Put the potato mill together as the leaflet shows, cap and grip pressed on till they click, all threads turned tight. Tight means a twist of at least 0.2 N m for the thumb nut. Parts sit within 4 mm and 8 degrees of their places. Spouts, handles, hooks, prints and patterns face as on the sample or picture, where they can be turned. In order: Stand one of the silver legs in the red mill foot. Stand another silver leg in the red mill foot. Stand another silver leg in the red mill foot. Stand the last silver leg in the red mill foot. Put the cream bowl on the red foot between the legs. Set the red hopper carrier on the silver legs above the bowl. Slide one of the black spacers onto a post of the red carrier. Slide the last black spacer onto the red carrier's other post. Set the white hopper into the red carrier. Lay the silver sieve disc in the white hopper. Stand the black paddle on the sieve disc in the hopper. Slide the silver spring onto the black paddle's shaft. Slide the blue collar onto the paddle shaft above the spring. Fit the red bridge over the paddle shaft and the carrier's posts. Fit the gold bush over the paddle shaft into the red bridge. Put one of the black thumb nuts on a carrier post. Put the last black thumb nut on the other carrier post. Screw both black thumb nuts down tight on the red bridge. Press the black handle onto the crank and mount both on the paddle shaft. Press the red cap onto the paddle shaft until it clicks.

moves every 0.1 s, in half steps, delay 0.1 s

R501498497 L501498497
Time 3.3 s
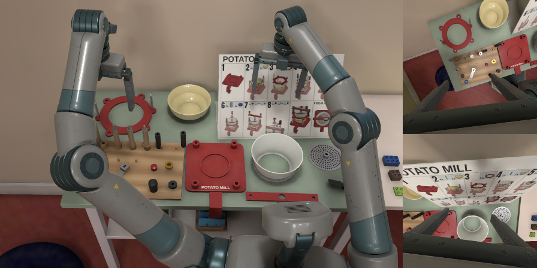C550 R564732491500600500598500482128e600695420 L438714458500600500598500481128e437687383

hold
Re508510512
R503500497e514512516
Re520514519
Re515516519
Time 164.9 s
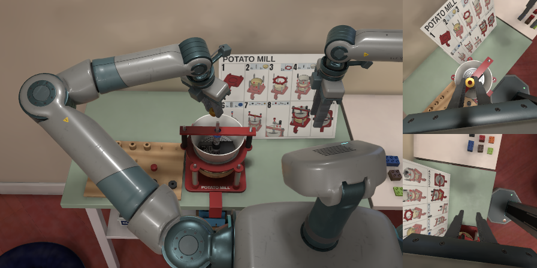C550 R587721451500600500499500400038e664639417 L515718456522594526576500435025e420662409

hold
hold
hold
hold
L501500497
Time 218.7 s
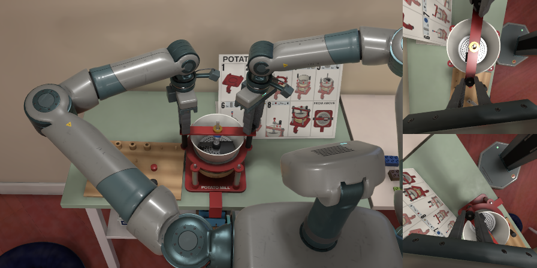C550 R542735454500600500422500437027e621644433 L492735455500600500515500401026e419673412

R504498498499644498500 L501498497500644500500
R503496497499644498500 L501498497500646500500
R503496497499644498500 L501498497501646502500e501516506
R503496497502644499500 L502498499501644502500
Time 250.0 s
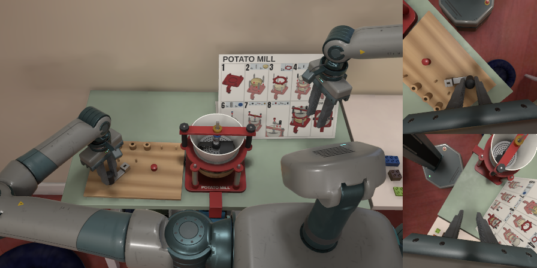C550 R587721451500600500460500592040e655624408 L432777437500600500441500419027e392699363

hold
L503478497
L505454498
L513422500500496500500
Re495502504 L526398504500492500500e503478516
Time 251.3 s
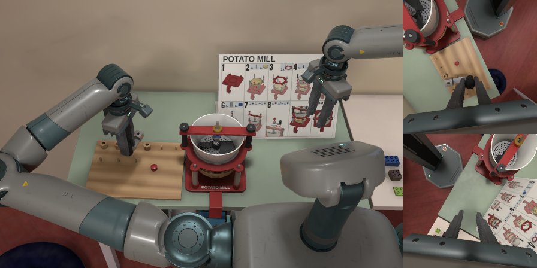C550 R587721451500600500460500592040e655624408 L453740440500600501472501404027e397689378

L616430517499418498500
L620436518500412500500
L623440518500408500500
L626444519500406500500e575432591
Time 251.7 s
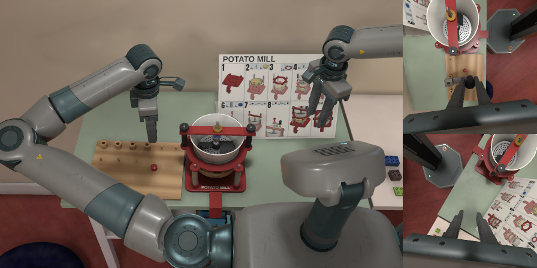C550 R587721451500600500460500592040e655624408 L472728444500600500517500401027e405678394

L626448519501404497500e580428582
L627454519501402497500
L630458520501404497500
L630464520500406500500
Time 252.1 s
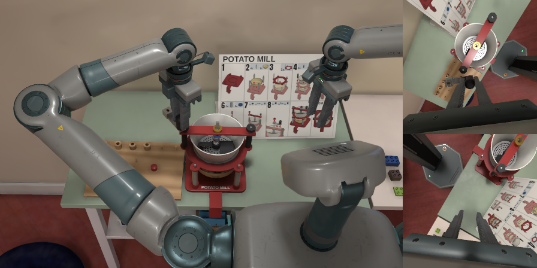C550 R587721451500600500460500592040e654624408 L492720447500600500566500425027e418666409

L633470521500412500500e607436570
L633478521500418500500e610438562
L632488519502426499500
L623502518502438499500
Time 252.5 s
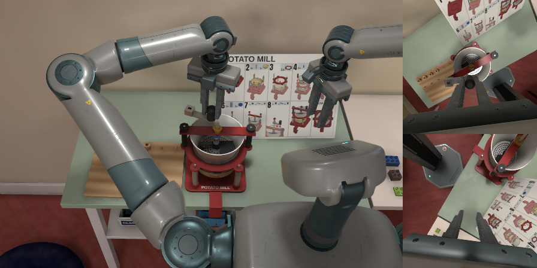C550 R587721451500600500460500592040e654623408 L514715451499600500595501467027e436655421

L597518515502454499500
L566530509501472497500
L535524504501486497500
hold
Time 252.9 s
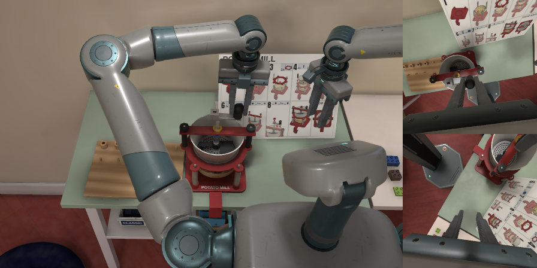C550 R587721451500600500460500592040e654624408 L532717454499600500600501497027e451651428

hold
L501500497
hold
hold
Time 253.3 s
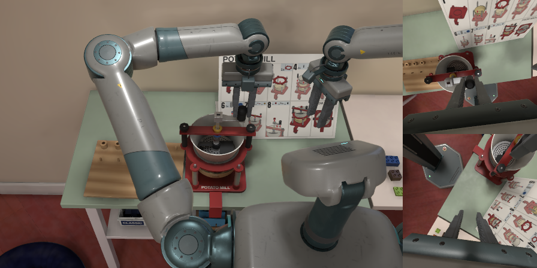C550 R587721451500600500460500592040e655623408 L534718454500600500600500499027e452651429

hold
hold
L498498496
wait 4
L502502499500498500500
L502506499
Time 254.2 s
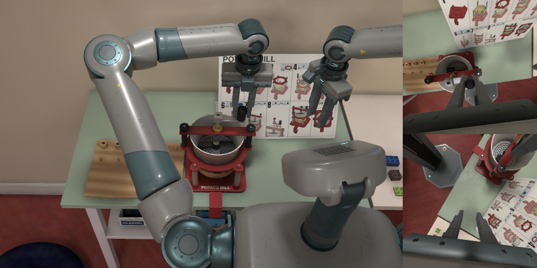C550 R587721451500600500460500592040e655624408 L533719454500600500600500499027e452651429

L500510500
L500512500
L499512498
L501512497
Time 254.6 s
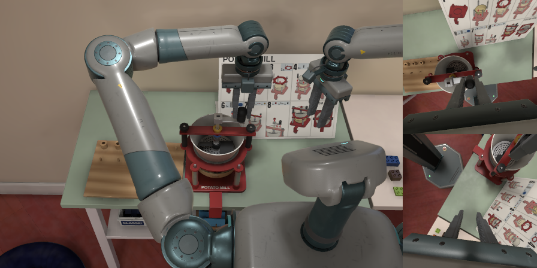C550 R587721451500600500460500592040e655624408 L534720454500600500600500500027e452652430

L501512497
L501512497
hold
hold
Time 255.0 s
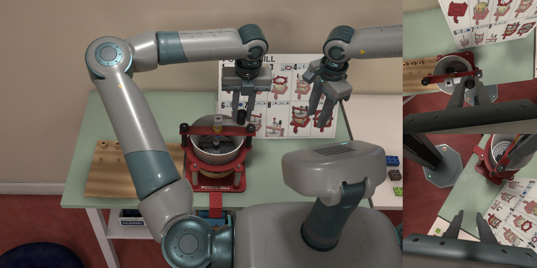C550 R587721451500600500460500592040e655624408 L534723454500600500600500500027e452653430

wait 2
L499504498
L499508498
L499514498
L501516497
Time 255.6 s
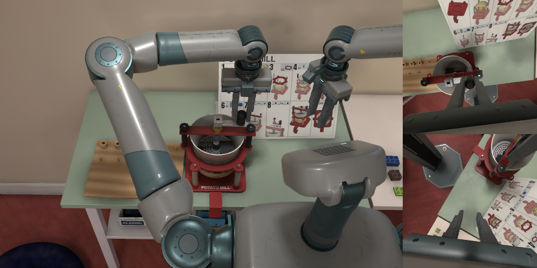C550 R587721451500600500460500592040e655624408 L533724454500600500600500500027e452654430

L501518497501498502500e504504505
L501518497e507504506
L502514499502498504500e510502507
L502512499500500504500e512504508
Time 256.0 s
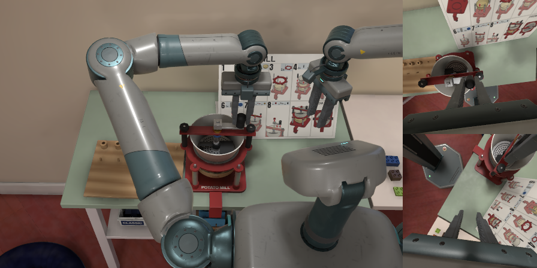C550 R587721451500600500460500592040e655624408 L533727454500600500600500501027e452655431

L502508499500500504500
L501504497500500504500
hold
hold
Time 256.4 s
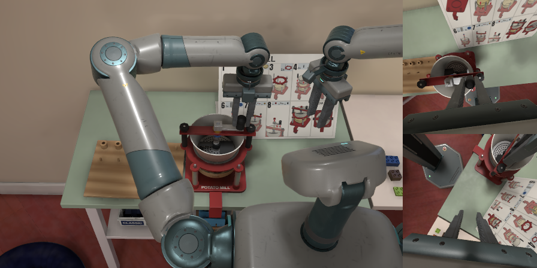C550 R587721451500600500460500592040e655624408 L534729455497600500600503501027e454655432

hold
L499498498500500500517
hold
hold
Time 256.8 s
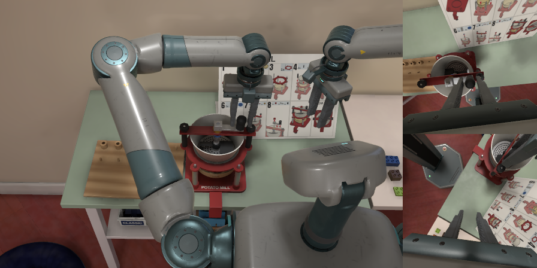C550 R587721451500600500460500592040e655624408 L534729454497600501600503501044e454655432

hold
L501496497
L501478497
L498456495
L484432485500504500500
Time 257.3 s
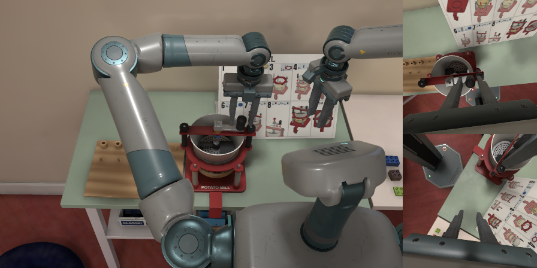C550 R587721451500600500460500592040e655624408 L534727454497600500600503501044e454654432

L467420471500508500500
L439436453500518500500
L415466440500526500496e415502449
L397504439499536498500e397526444
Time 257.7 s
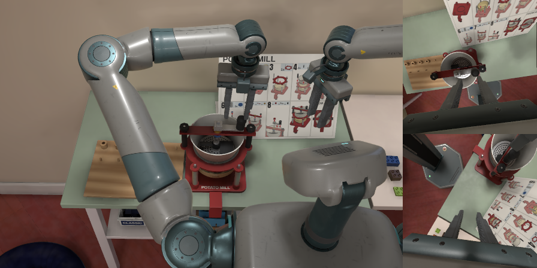C550 R587721451500600500460500592040e655624408 L527716450497600501600503495044e450650427

L390532443499542498495
L391554455497546499500
L395568467497548499500
L398578479498548501500
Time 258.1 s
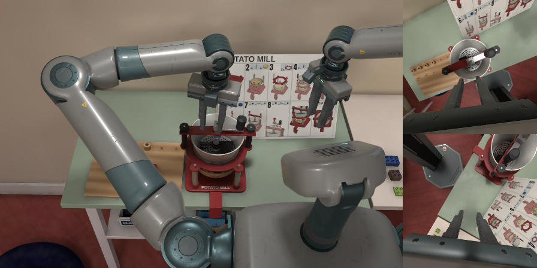C550 R587721451500600500460500592040e655624408 L509722441498600501596502471037e431656417

L398584489500548500500
L401590499500546500500
L403594509500544500500e431578441
L405596519498540501500e442572445
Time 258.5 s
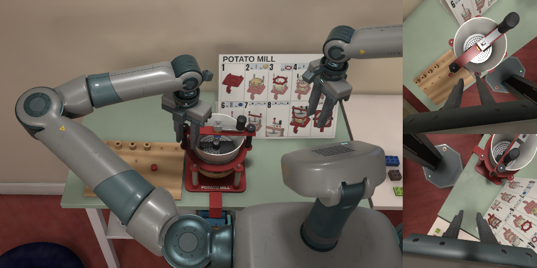C550 R587721451500600500460500592040e655624408 L492736440500600501584501446037e416671408

L411598526498536501500e453564451
L415602530500532500500
L421606534500528500500
L428608535500522500500
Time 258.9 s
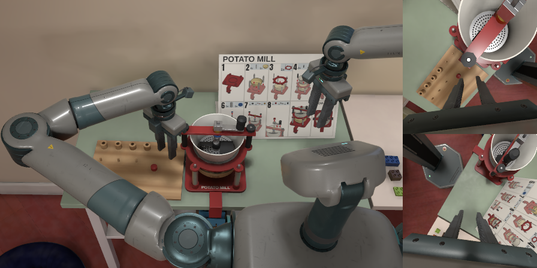C550 R587721451500600500460500592040e655624408 L477753445500600500571500430037e407682399

L437606535501518502500
L455592527
L473574517503506501500
L488546508
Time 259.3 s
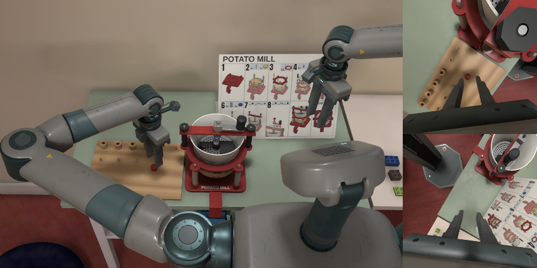C550 R587721451500600500460500592040e655624408 L467771450500600499564499423037e404691395

hold
L500504500
hold
hold
hold
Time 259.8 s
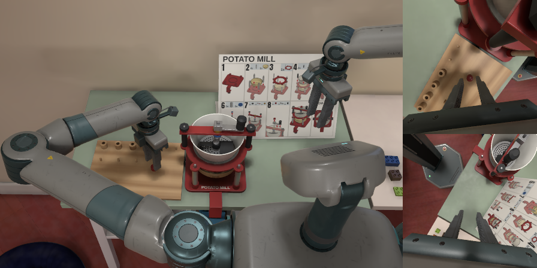C550 R587721451500600500460500592040e655624408 L466775451500600500563500423037e403694395

hold
L504496498
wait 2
L502512499e507498510
L502526499
L502536499
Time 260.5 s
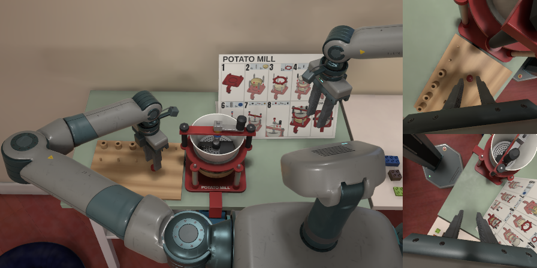C550 R587721451500600500460500592040e655624408 L466776451500600500563500423037e404694395

L502534499
L501524497
hold
hold
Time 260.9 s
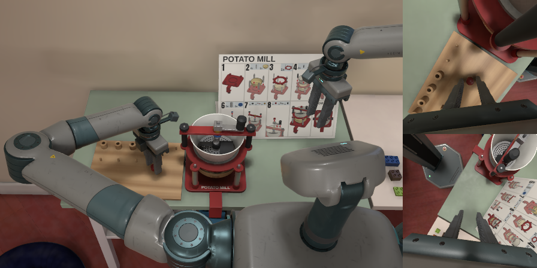C550 R587721451500600500460500592040e655624408 L466781451500600500563500423037e404695396

L504498498500500500473
hold
hold
hold
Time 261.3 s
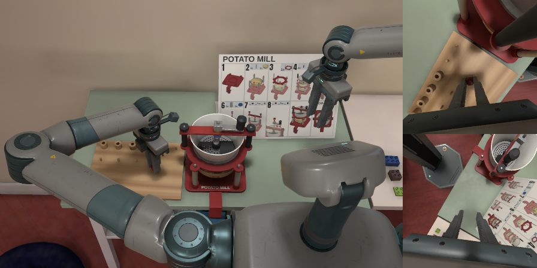C550 R587721451500600500460500592040e655624408 L466782451500600500564500423021e404695396

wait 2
L501476497
L501450497
L505412498
L509386496
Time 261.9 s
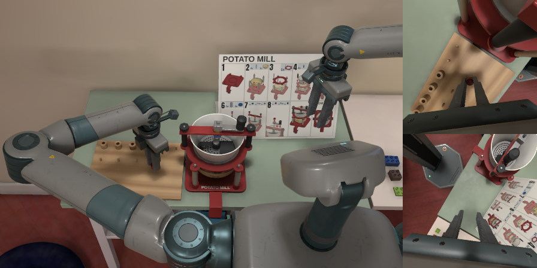C550 R587721451500600500460500592040e655624408 L466777451500600500563500423021e404694395

L517368494e506450504
L524360491e510444508
L538360487e516440517
L549362486
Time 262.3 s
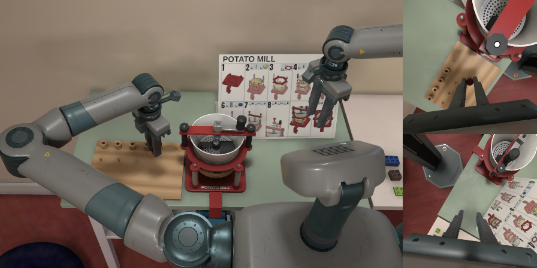C550 R587721451500600500460500592040e655624408 L469756451500600501564500423021e404687395

L563368484
L577376485
L592390489
L607404493e568426566
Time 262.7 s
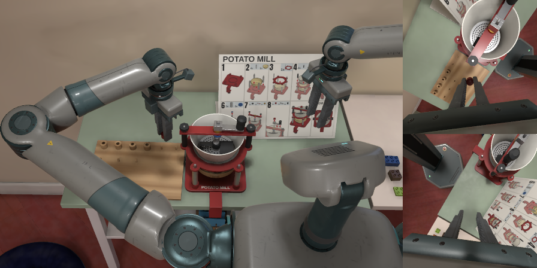C550 R587721451500600500460500592040e655624408 L479734448500600500564500423021e409677400

L619422500
L629440509
L634464520
L630486529
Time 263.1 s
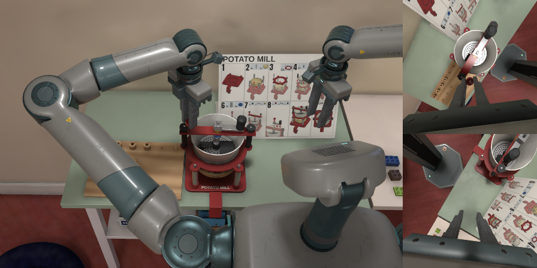C550 R587721451500600500460500592040e654624408 L499722449500600500563500423021e421665411

L606508530
L578520526e563494550
L544518515
L520510506
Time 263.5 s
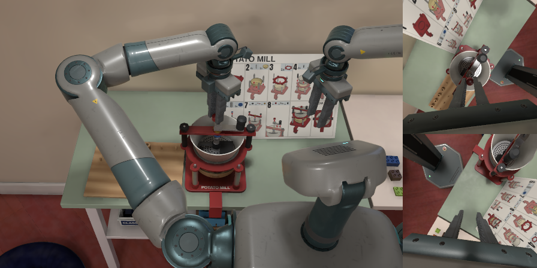C550 R587721451500600500460500592040e654624408 L516723454500600500563500423021e436661423

hold
hold
hold
hold
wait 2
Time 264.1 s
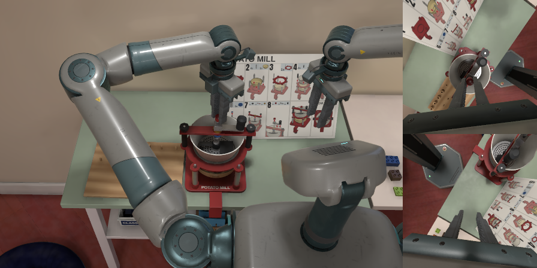C550 R587721451500600500460500592040e655623408 L517724455500600500563500423021e438661425

L498498496
hold
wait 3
L502500495
L502502490
